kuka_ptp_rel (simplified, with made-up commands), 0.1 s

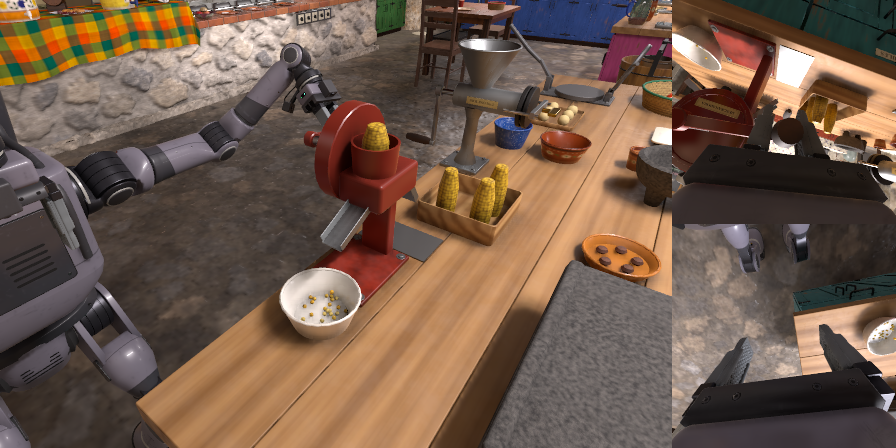R joints 143 1 -101 73 -37 98 -110, 341 26 1130, 0 0 -100, 0 100 0, 94. L joints 142 100 -87 68 92 -100 -25, 314 695 1070, 73 -12 -68, 0 99 -17, 31. Torso joints 268. Camera 885 -45 1445, -51 65 -57, 79 61 -1

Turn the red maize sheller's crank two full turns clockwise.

R: PTP_REL {A1 0.01, A2 0.10, A3 0.00, A4 0.12, A5 0.00, A6 -0.04, A7 0.01}
L: PTP_REL {A1 0.69, A2 -3.59, A3 2.77, A4 -2.67, A5 -1.93, A6 -2.79, A7 0.82}
L: GRIP(0.0)
